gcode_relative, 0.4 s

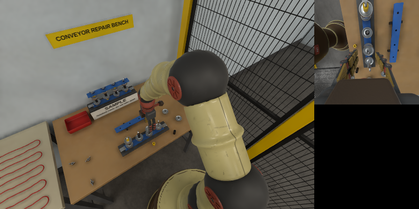R 495 79 161, 0 1 -100, 97 23 0, 60. Base. Camera 48 170 938, 59 -19 -78, -30 -95 0

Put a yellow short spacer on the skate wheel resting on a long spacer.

G91 G1 X-30.4 Y-4.4 Z5.9 A-0.2 B-0.2 C-14.3 S60.0
